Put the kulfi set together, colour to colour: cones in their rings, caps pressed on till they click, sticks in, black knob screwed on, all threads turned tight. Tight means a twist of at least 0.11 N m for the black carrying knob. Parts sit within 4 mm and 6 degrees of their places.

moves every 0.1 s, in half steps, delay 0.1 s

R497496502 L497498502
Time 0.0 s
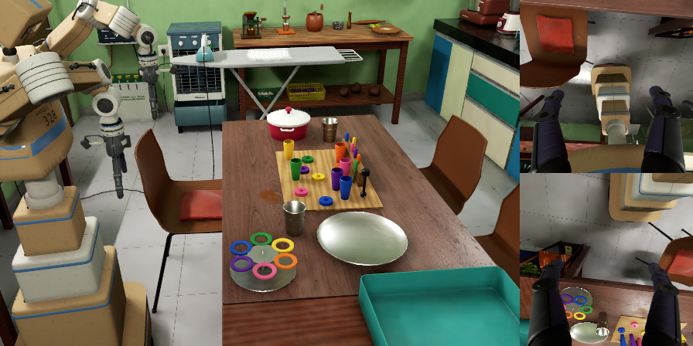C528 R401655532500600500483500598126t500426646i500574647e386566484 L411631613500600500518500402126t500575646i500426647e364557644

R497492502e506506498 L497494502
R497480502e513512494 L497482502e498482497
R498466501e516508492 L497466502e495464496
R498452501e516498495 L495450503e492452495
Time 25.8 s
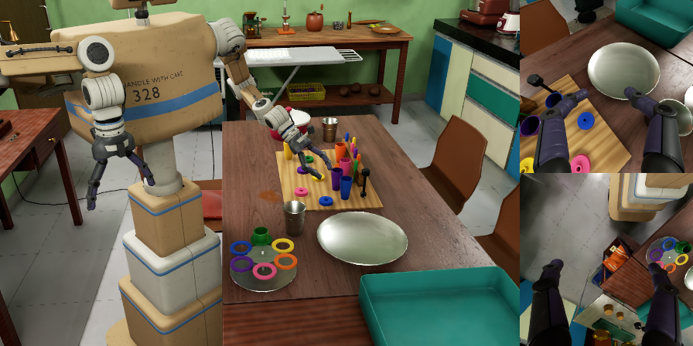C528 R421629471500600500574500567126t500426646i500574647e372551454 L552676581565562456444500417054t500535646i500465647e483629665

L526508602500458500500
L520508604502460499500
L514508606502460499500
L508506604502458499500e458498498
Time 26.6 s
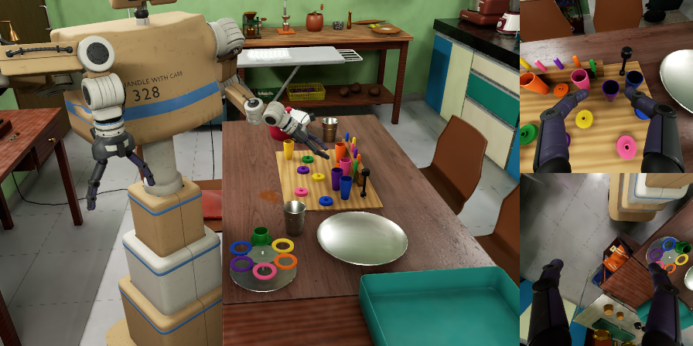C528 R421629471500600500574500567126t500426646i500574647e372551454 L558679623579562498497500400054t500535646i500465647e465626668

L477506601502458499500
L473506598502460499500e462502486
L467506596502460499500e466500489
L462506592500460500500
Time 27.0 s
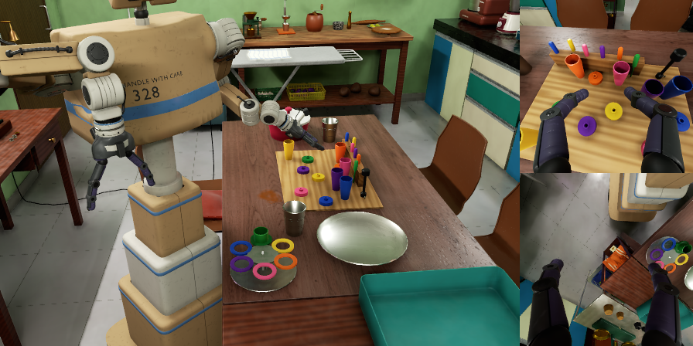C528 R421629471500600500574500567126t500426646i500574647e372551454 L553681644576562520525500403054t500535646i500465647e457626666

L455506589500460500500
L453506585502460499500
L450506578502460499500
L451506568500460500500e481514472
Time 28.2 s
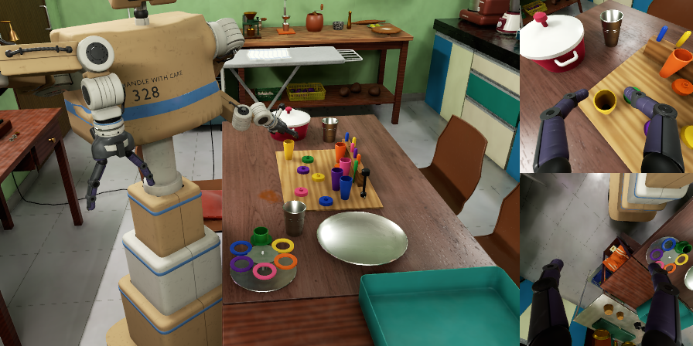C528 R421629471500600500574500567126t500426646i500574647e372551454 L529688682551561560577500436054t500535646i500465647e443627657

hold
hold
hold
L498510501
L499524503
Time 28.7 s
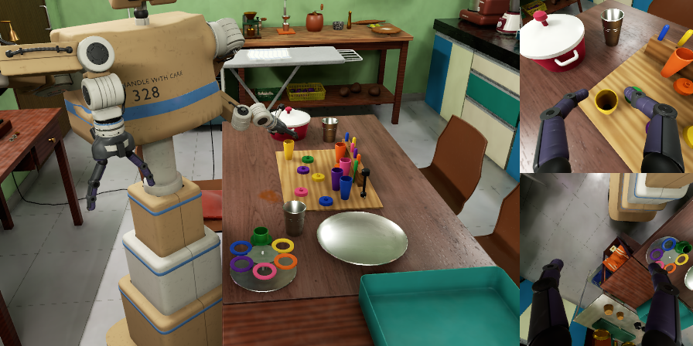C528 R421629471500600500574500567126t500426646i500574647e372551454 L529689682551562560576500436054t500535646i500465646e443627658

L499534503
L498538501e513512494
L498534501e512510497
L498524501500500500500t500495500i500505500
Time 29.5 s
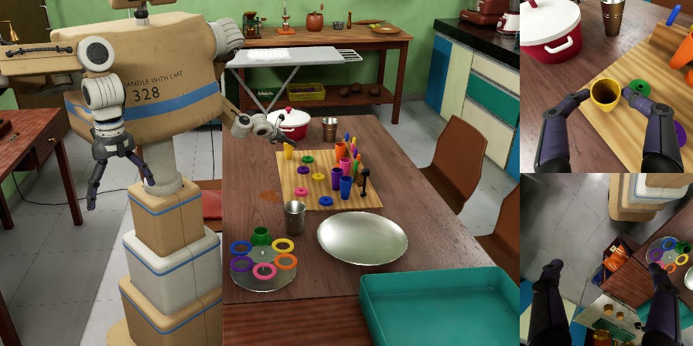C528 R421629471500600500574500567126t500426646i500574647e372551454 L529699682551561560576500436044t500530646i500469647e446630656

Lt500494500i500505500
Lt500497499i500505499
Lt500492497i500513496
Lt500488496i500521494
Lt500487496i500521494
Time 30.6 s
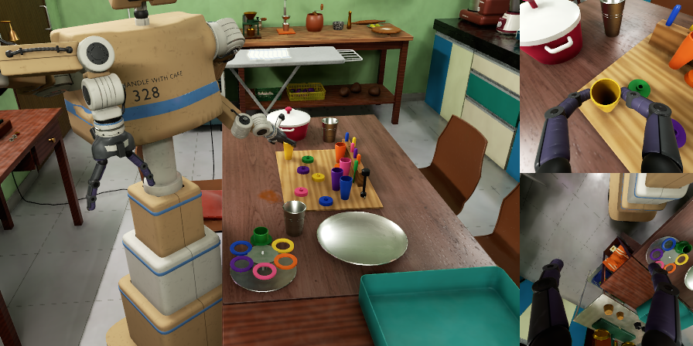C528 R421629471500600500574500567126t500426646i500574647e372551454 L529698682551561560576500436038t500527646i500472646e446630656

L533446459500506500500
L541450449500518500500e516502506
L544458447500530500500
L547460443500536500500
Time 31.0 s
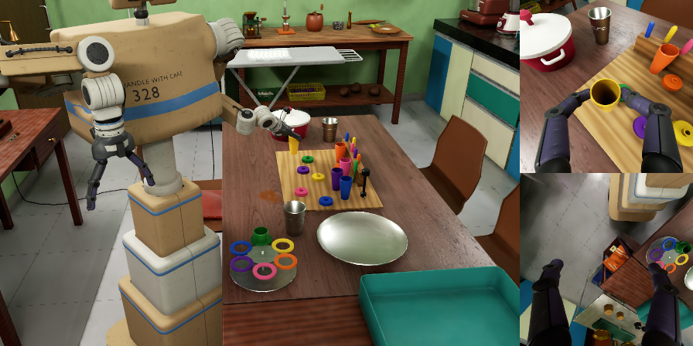C528 R421629471500600500574500567126t500426646i500574647e372551454 L535688674554562557573500431038t500527646i500472646e448631655

L551460431499536498500
L551458421499534498500
L551456414500534500500e532514501
L546458413500532500500e534516497
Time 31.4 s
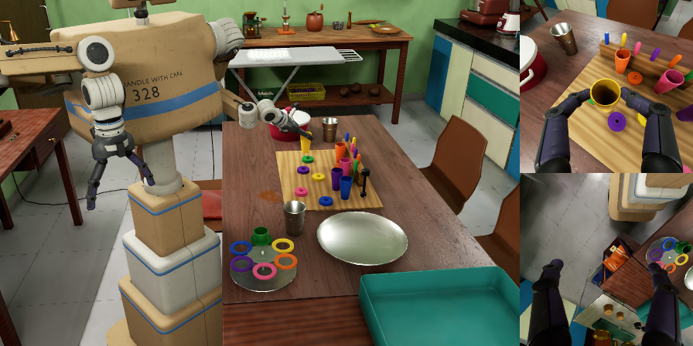C528 R421629471500600500574500567126t500426646i500574647e372551454 L546680660566562542553500416038t500527646i500472646e451630659

L540458412499532498500e533518488
L536456405499532498500e532524479
L530460407500532500500
L526462400500532500500
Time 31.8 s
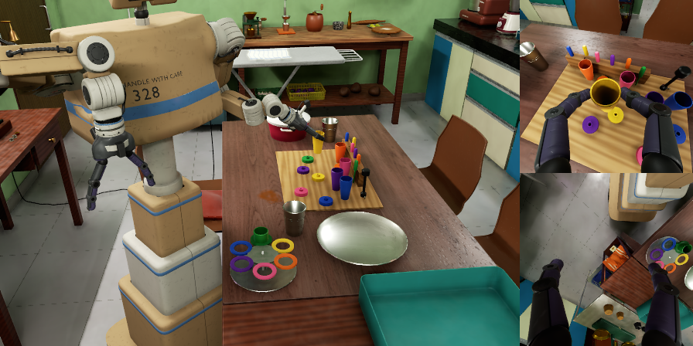C528 R421629471500600500574500567126t500426646i500574647e372551454 L555672641574562526533500406038t500527646i500472646e457634656

L520468399499532498500
L514476398499532498500
L509482394500534500500
L504488392500532500500
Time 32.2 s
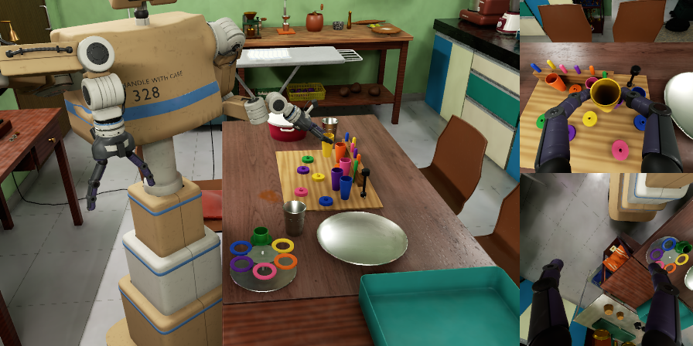C528 R421629471500600500574500567126t500426646i500574647e372551454 L560666620578561509511500401038t500527646i500472646e463640647

L497494392500532500500
L490500392497532499500
L484500391497534499500e520508482
L479500394498534501500e519508481
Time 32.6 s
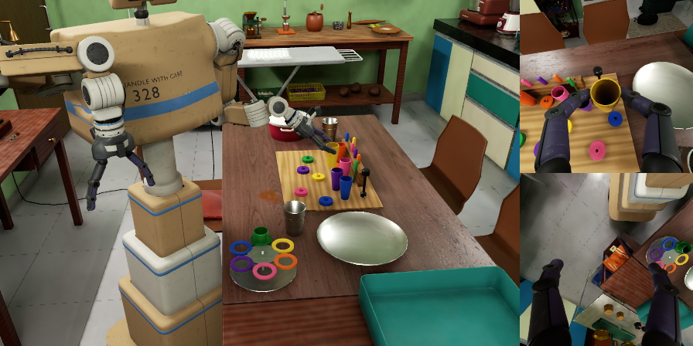C528 R421629471500600500574500567126t500426646i500574647e372551454 L560665597578562491489501401038t500527646i500472646e466644638

L474502398500532500500e514508474
L467502398500532500500
L461502399498532501500
L456502402498532501500
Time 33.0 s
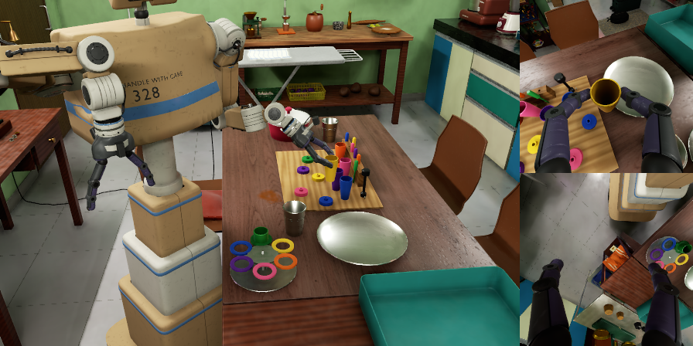C528 R421629471500600500574500567126t500426646i500574647e372551454 L555666574574561474466501406038t500527646i500472646e468646632

L451504403498532501500
L446506409498530501500
L439510411498532501500
L435514416499532498500e505500492
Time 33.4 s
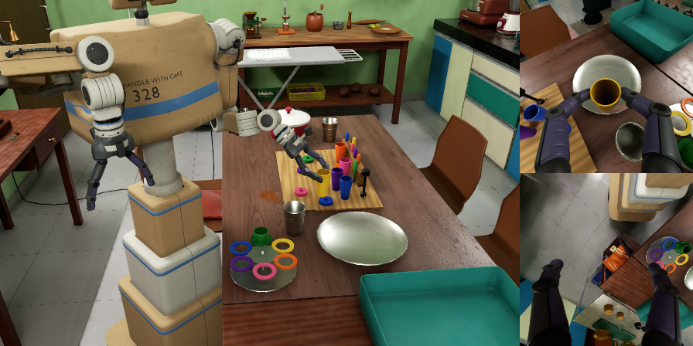C528 R421629471500600500574500567126t500426646i500574647e372551454 L545668554567562458447500415038t500527646i500472646e467647626

L433520419499532498500e507500496
L432522425498532501500e506500498
L431522430498532501500e510500501
L435522440498534501500e520500509
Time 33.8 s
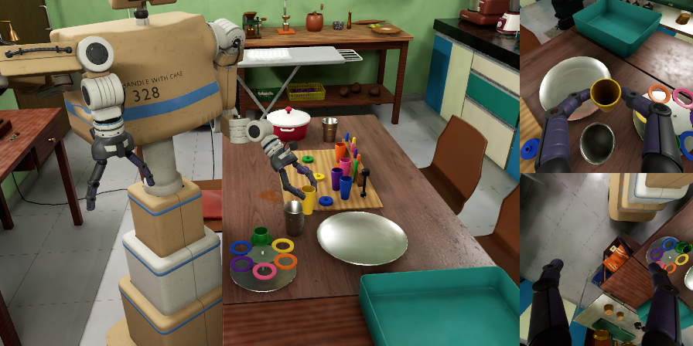C528 R421629471500600500574500567126t500426646i500574647e372551454 L531672536556562445429501429038t500527646i500472646e467647625

L443524449498536501500e527500511
L450526456499524503500e509502496
L454528463
L463526469500504500500
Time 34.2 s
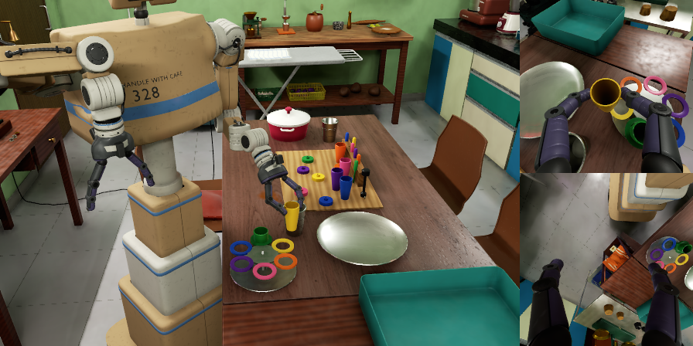C528 R421629471500600500574500567126t500426646i500574647e372551454 L519677524543562434416500446038t500527646i500472646e470647625

L475524480
L490516492
hold
L501498504
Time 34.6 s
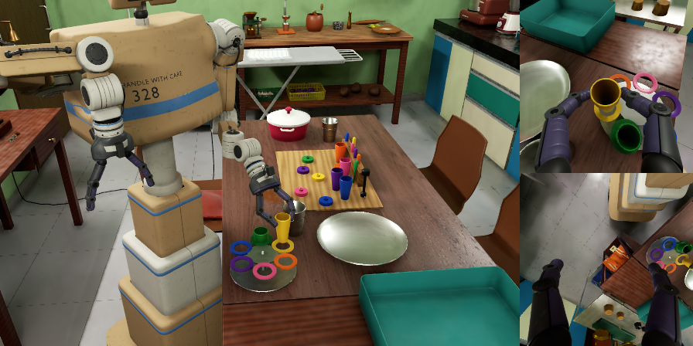C528 R420629471500600500574500567126t500426646i500574647e372551454 L514683519542562433415501447038t500527646i500472646e467647621

hold
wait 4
L501496502
hold
hold
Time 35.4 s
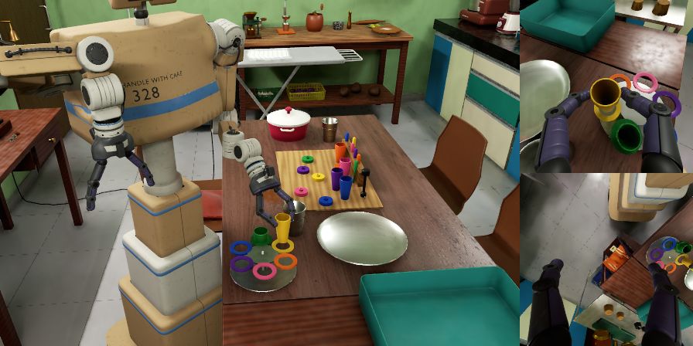C528 R420629471500600500574500567126t500426646i500574647e372551454 L514683519542562433415500447038t500527646i500472646e467647621

hold
L501508502
L502518499
L502522499
L500520500
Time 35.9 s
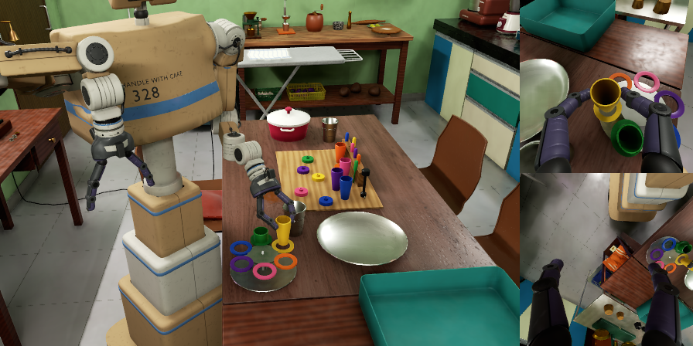C528 R420629471500600500574500567126t500426646i500574647e372551454 L514685518542562433415500447038t500527646i500472646e468648621

L499526503
L499536503
L499546503
L499550503
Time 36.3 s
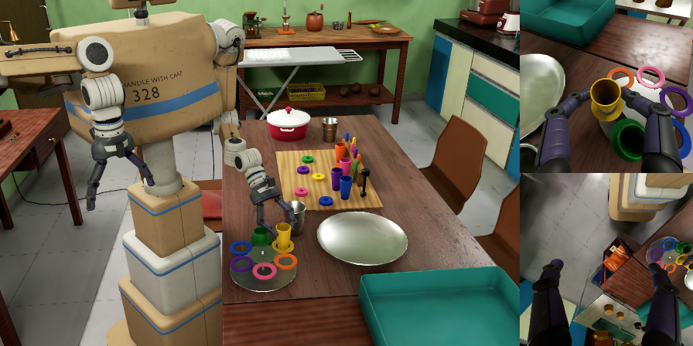C528 R420629471500600500574500567126t500426646i500574647e372551454 L514692518542562433415501447038t500527646i500472646e468648621

L499540503
L499524503
L499508503
hold
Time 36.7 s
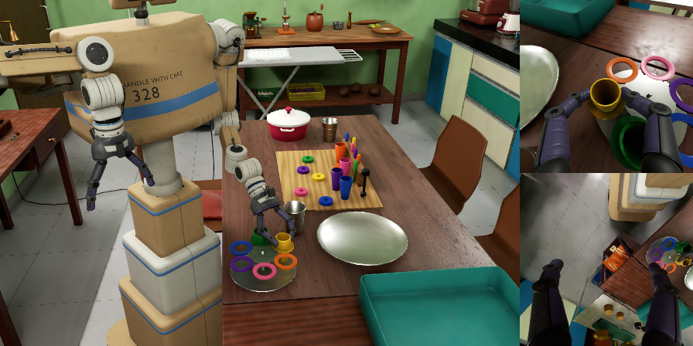C528 R421629471500600500574500567126t500426646i500574647e372551454 L514700518542562433415501447038t500527646i500472646e468648620

hold
Lt500493498i500510498
Lt500501500i500501500
Lt500502500i500498500
Lt500504500i500496500
Lt500503500i500496500
Lt500503500
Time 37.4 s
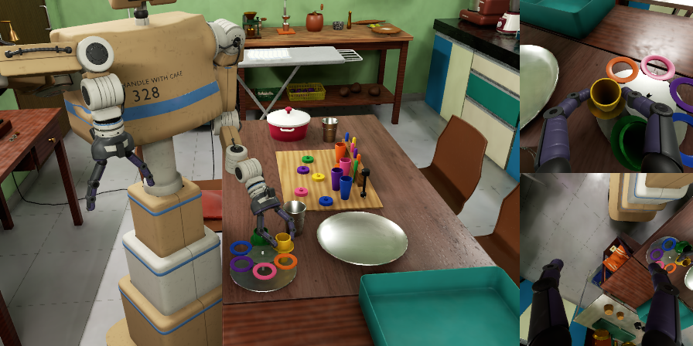C528 R420629471500600500574500567126t500426646i500574647e372551454 L514700518542562433415501447044t500530646i500469647e468648620

Lt500503500i500499500
Lt500502500
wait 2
L501482502
L504464507t500503500i500497500e505500508
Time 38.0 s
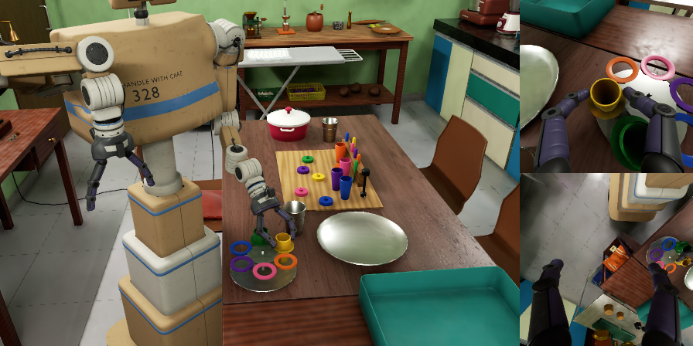C528 R420629471500600500574500567126t500426646i500574647e372551454 L514700518542562433415501447049t500533646i500468646e468648620

L524446522498496501500e511500521
L546440542500490500500e514500529
L567450559500480500500e512498530
L577468567500474500500
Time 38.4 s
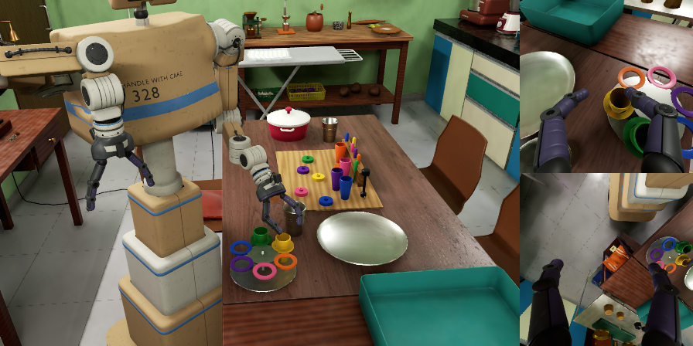C528 R420629471500600500574500567126t500426646i500574647e372551454 L520689524545562435418500443054t500536646i500465646e470648624

L581482574500472500500
L580490579499474498500
L577494586499474498500
L572498589500474500500e515492538
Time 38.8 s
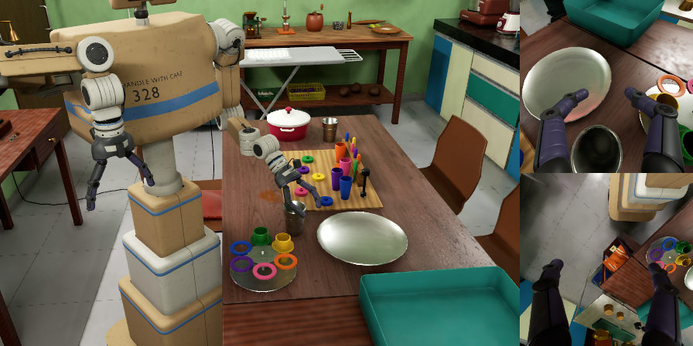C528 R421629471500600500574500567126t500426646i500574647e372551454 L537686539556562445430500429054t500536646i500465646e472647630

L570500593500474500500e515490538
L563502593500474500500e510490537
L558502596500474500500e505488537
L554502601502474499500e503486538
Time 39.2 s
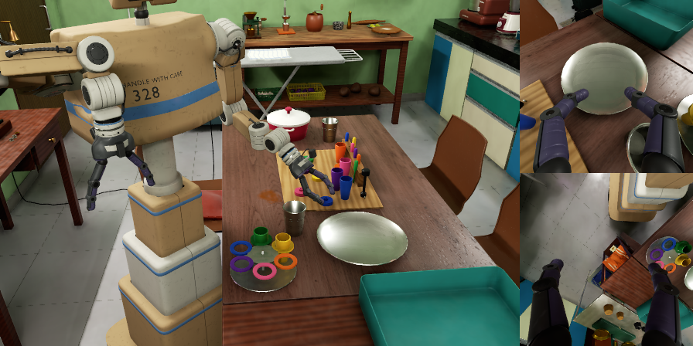C528 R421629471500600500574500567126t500426646i500574647e372551454 L551686558565562455444499417054t500536646i500465646e474645638

L549502604502472499500e498486537
L543502606500472500500
L537502607500470500500
L532504611502470499500
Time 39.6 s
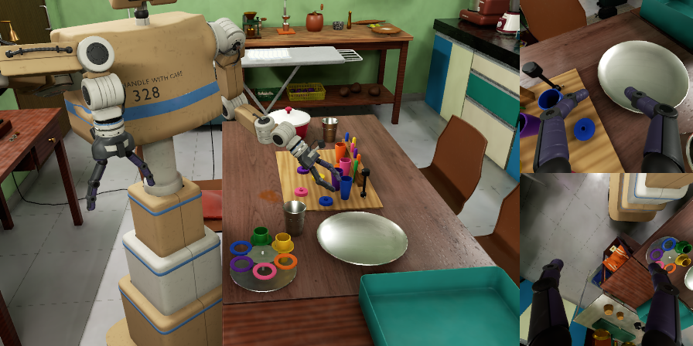C528 R421629471500600500574500567126t500426646i500574647e372551454 L561687580572562469460500408054t500536646i500465646e474641647

L524504611502472499500
L520504611500474500500e489478538
L518502608500476500500e492476539
L514502603502478499500e492480532
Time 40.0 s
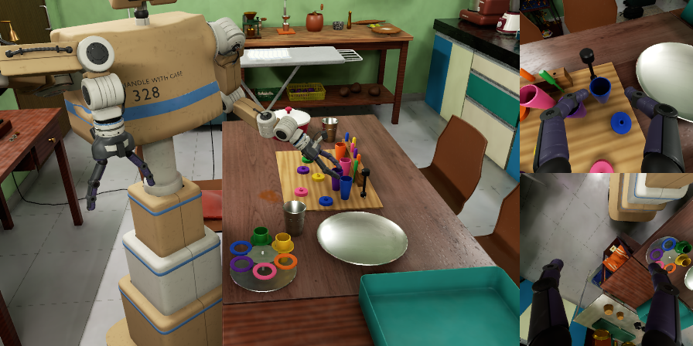C528 R421629471500600500574500567126t500426646i500574647e372551454 L567688603577562483479500402054t500536646i500465646e471638654

L510502582502482499500
L504500554500488500500
L501498528500492500500
hold
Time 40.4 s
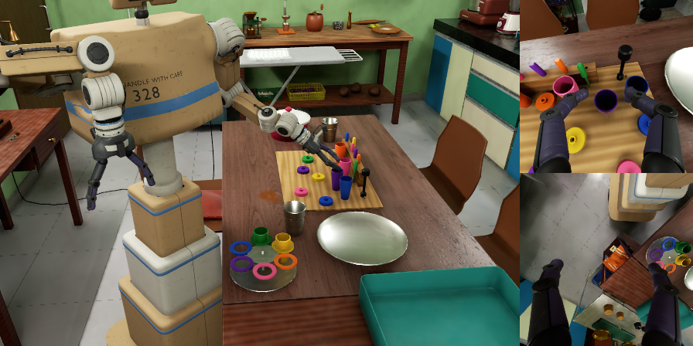C528 R421629471500600500574500567126t500426646i500574647e372551454 L569689618578562492490500401054t500536646i500465646e470634660

hold
hold
hold
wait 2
L497498499
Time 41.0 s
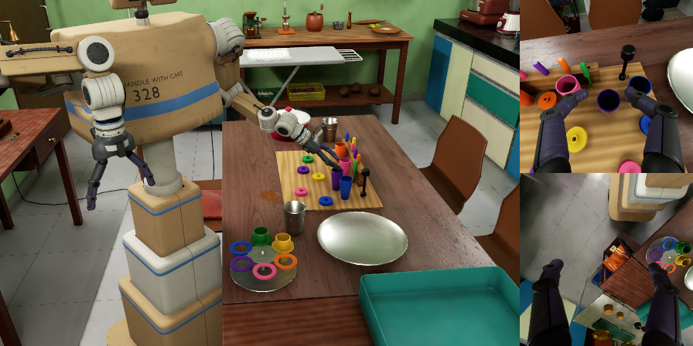C528 R421629471500600500574500567126t500426646i500574647e372551454 L569689618578562493491500400054t500536646i500465646e469634659

hold
L497498499
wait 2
L497508499
L498520497
L498530497
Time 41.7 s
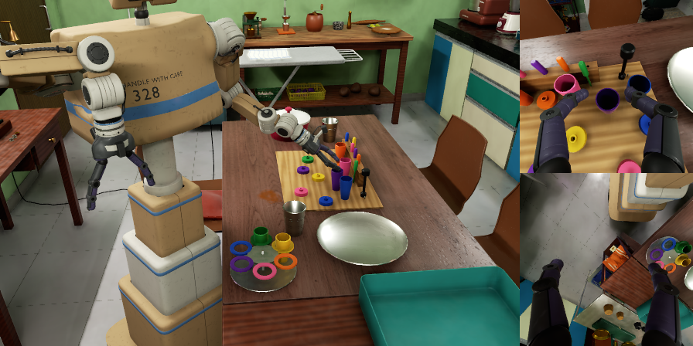C528 R421629471500600500574500567126t500426646i500574647e372551454 L569690618578562493491500400054t500536646i500465646e469634659

L497534499
L498530501
L498524501t500495500i500505500
L498512501
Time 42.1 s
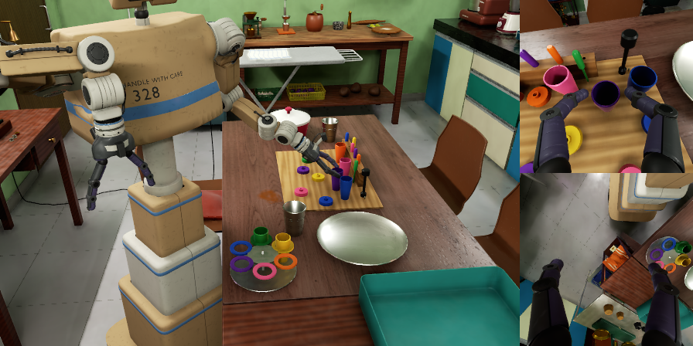C528 R421629471500600500574500567126t500426646i500574647e372551454 L568697617578562493491500400054t500536646i500465646e469637656

L498506501t500495500
Lt500495500i500505500
Lt500495500i500505500
Lt500495500i500505500
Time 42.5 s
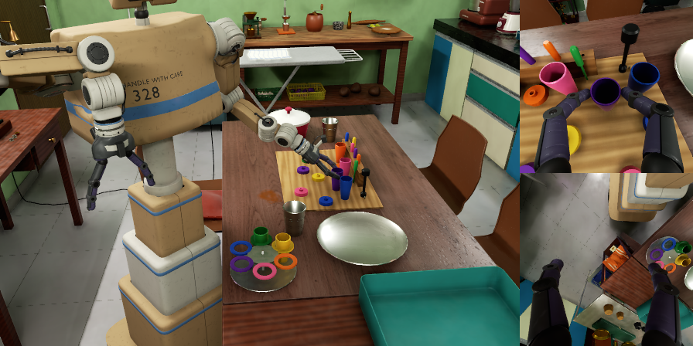C528 R421629471500600500574500567126t500426646i500574647e372551454 L568699617578562493491500400042t500529646i500470647e469637655

Lt500499500i500501500
Lt500495498i500508498
Lt500490497i500516496
Lt500486496i500521494
hold
Lt500486496i500520494
hold
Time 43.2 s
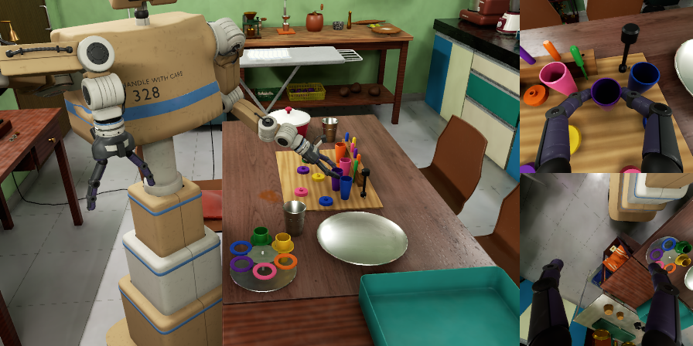C528 R421629471500600500574500567126t500426646i500574647e372551454 L568699617578562493491500400037t500527646i500473646e469637655

L498494501
L498480501
L498460501
L498430501e500480529
L500404500500502500500e502474537
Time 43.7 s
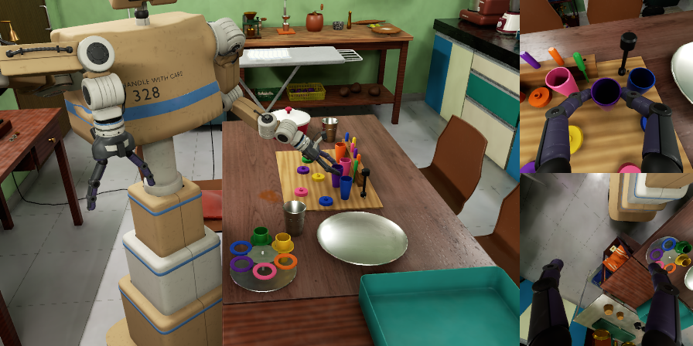C528 R421629471500600500574500567126t500426646i500574647e372551454 L568694617578562493491500400037t500527646i500473646e469636656

L498400487499506498500e509476532
L494414466499512498500e514484522
L492440436500522500500e525494510
L489464409500530500500e535502499
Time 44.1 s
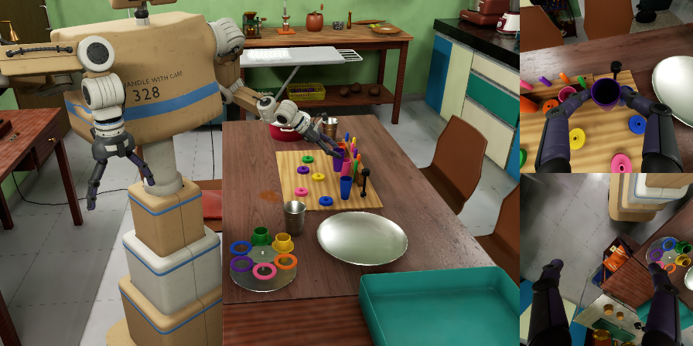C528 R421629471500600500574500567126t500426646i500574647e372551454 L568675612578562488485500401037t500527646i500473646e470631663

L485482396500536500500
L478490393500538500500
L473492393500538500500
L468492392497536499500
